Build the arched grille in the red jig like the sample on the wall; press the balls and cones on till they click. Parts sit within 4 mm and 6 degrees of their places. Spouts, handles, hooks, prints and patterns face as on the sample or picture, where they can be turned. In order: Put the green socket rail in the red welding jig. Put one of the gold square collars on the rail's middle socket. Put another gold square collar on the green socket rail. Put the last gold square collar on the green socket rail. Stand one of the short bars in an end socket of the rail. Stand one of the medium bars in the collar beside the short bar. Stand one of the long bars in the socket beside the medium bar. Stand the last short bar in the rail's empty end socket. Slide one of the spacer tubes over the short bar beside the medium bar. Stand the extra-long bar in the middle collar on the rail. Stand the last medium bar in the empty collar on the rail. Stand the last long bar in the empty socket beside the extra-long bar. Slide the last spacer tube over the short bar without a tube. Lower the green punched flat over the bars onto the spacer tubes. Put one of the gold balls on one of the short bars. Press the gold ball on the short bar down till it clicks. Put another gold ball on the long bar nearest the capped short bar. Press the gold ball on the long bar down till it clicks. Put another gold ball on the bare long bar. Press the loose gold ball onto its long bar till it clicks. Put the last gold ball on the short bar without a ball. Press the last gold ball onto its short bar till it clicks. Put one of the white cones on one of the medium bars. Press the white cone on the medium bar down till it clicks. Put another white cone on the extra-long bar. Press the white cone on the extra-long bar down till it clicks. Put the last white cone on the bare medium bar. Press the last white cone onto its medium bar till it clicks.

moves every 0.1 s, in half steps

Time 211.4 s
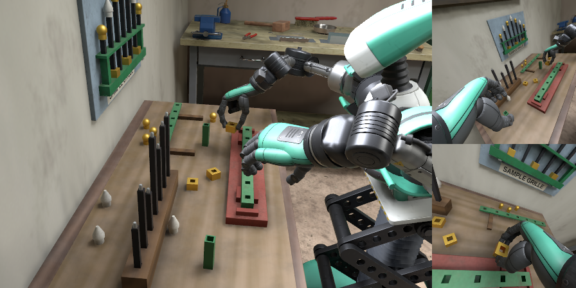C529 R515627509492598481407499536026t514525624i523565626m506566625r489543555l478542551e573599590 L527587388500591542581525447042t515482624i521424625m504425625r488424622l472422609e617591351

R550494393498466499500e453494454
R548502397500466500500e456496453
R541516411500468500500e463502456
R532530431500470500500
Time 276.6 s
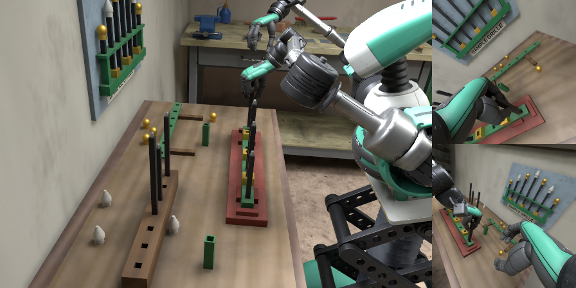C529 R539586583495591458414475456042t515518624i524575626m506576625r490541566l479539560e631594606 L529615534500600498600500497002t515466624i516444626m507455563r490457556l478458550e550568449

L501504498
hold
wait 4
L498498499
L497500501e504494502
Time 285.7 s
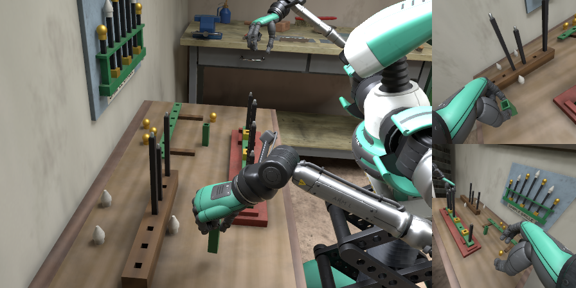C529 R539586582495591458414475456042t515518624i524575626m506576625r490541566l479539560e631594606 L503626400502598522599501487007t515470624i516440626m507456566r490460558l479460553e601597351

L534420569m500499498l500499498
L535422571500496500500
L535422571i502511497m500499498r500499499
L535424571500498500500
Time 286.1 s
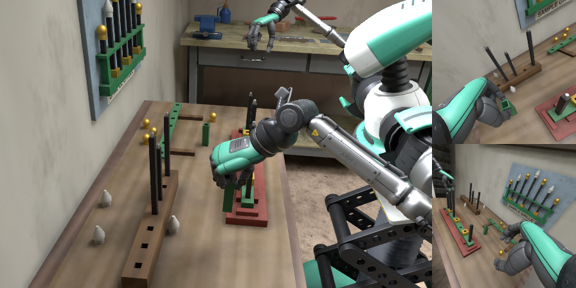C529 R539586583495591458414475456042t515518624i524575626m506576625r490541566l479539560e631594606 L510610414502598522599501490008t515470624i516440625m507455563r490459557l478459551e597594352

L535424571501498498500
L535424571501496498500t502489497r499498499
L535424571e450460523
L532432568500498500500
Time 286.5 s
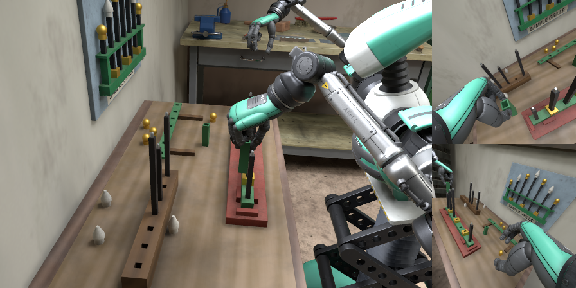C529 R539586583495591458414475456042t515518624i524575626m506576625r490541566l479539560e631594606 L517595428502598522600500492008t515470624i516440626m507455562r490457556l478459551e587589356

L530442563500498500500
L523464550500498500500
L517484534500498500500
L509504518
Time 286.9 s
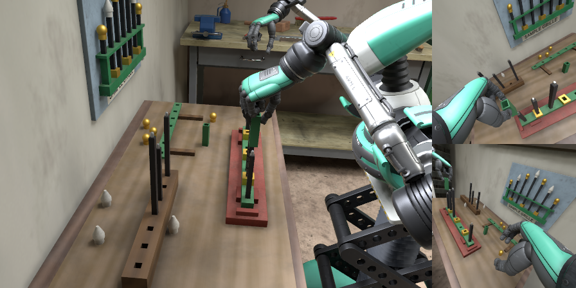C529 R539586583495591458414475456042t515518624i524575626m506576625r490541566l479539560e632593606 L522587439501598521600500493008t515470624i516440626m507455562r490457556l478459551e580583360

L504514506
L500512500
L500506500
L500502500
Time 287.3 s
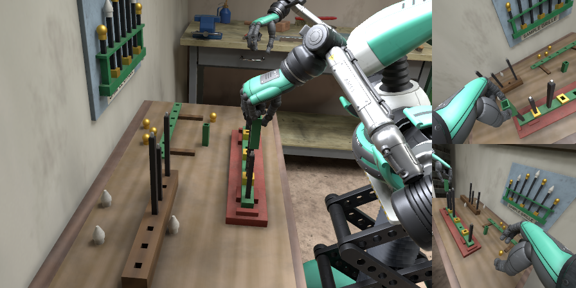C529 R539586583495591458414475456042t515518624i524575626m506576625r490541566l479539560e632593606 L523589440501598522600500493008t515470624i516440626m507455562r490457556l478459551e580583360

hold
hold
hold
hold
L498504499500498500500
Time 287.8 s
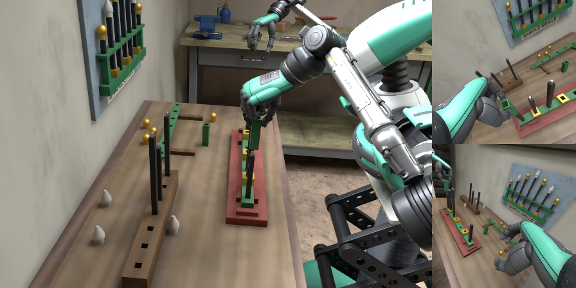C529 R539586583495591458414475456042t515518624i524575626m506576625r490541566l479539560e632593606 L523590440501598522600500493008t515470624i516440626m507455562r490457556l478459551e580583360

L496510498
L498518499
L500522500
L500520500
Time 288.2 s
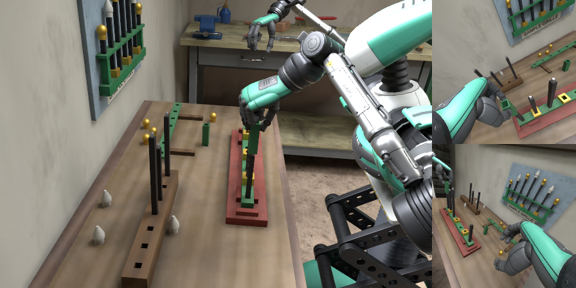C529 R539586583495591458414475456042t515518624i524575626m506576625r490541566l479539560e632593606 L522593439501598522600500494008t515470624i516440626m507455562r490457556l478459551e580585359

L500518500
hold
hold
hold
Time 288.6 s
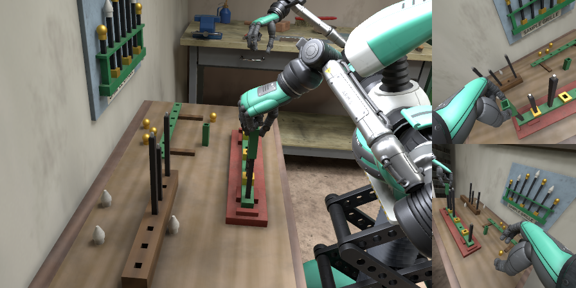C529 R539586583495591458414475456042t515518624i524575626m506576625r490541566l479539560e632593606 L522596439501598522600500494008t515470624i516440626m507455562r490457556l478459551e581586359

hold
hold
L500514500
L500530500
L503548499
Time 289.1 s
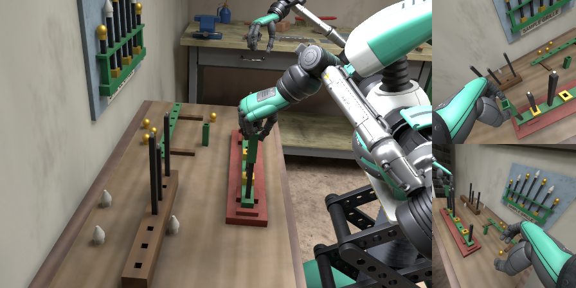C529 R539586583495591458414475456042t515518624i524575626m506576625r490541566l479539560e632593606 L522600440501598522600500494008t515470624i516440626m507455562r490457556l478459551e582587358

L503556499
L502564501502500501500
L500564500
L500564500
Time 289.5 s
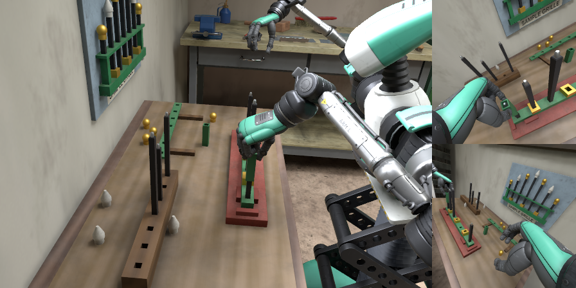C529 R539586583495591458414475456042t515518624i524575626m506576625r490541566l479539560e632593606 L522613440501597522600500494008t515470624i516440626m507455562r490457556l478459551e586591356

L503562499500498500500
L503552499
L502540501
L500526500
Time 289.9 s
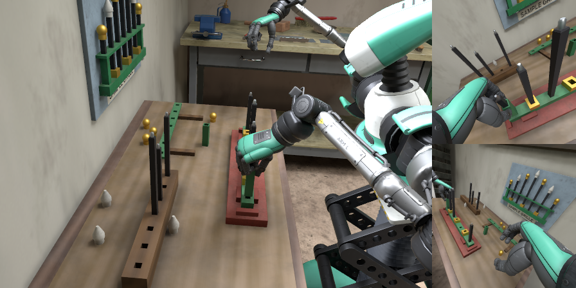C529 R539586583495591458414475456042t515518624i524575626m506576625r490541566l479539560e632593606 L523623440501597522600500495008t515470624i516440626m507455562r490457556l478459551e588594355

L500516500499500502500
L500506500
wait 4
L500502500t501495499i501506499
Lt499500500i500501500
